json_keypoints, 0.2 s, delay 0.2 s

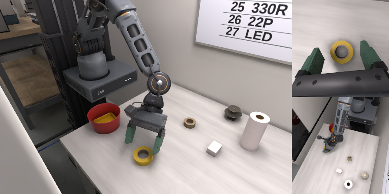R 581 -150 62, 20 -59 -78, -95 -33 0, 81. Camera 861 -391 483, -60 57 -56, 70 71 -3
{"arm": {"points": [556.4, -78.7, 155.6, 628.6, -133.2, 61.8, 532.7, -166.2, 62.1]}}

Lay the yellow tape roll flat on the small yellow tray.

{"arm": {"points": [555.9, -78.8, 149.7, 629.0, -134.6, 57.4, 533.5, -168.7, 58.1]}}
